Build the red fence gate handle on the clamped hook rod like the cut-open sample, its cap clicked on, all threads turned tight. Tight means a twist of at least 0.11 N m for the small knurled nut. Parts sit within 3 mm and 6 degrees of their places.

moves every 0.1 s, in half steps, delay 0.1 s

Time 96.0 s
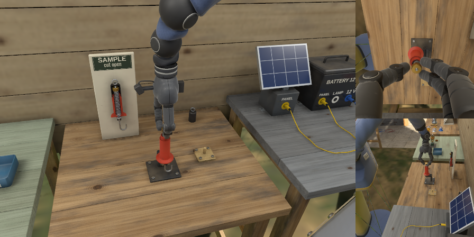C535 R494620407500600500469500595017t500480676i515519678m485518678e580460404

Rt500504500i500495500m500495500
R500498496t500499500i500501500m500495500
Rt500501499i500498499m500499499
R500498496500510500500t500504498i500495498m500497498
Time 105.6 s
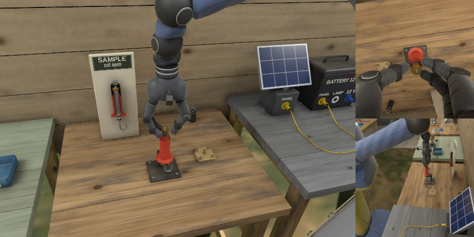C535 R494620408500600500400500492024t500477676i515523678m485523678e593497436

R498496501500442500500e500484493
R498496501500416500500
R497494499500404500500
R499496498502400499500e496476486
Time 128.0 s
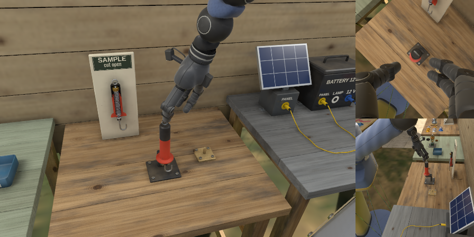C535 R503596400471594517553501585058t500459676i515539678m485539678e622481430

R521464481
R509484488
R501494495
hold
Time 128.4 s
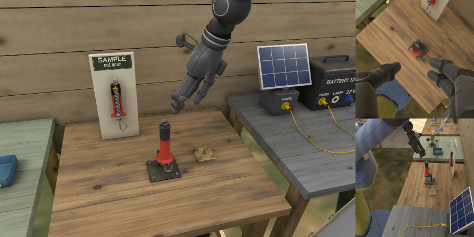C535 R508589397471594517553501585058t500459676i515539678m485539678e626478428

hold
hold
hold
hold
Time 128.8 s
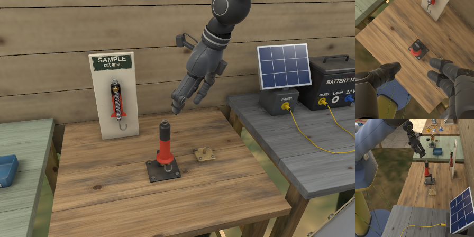C535 R508589398472594517553501585058t500459676i515539678m485539678e626478428

hold
hold
hold
hold
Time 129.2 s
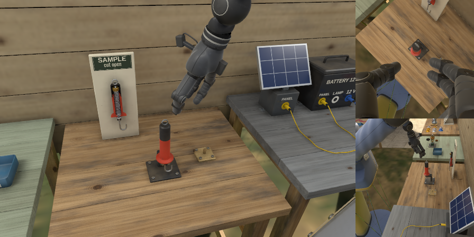C535 R508589398472594517553501585058t500459676i515539678m485539678e626478428

done
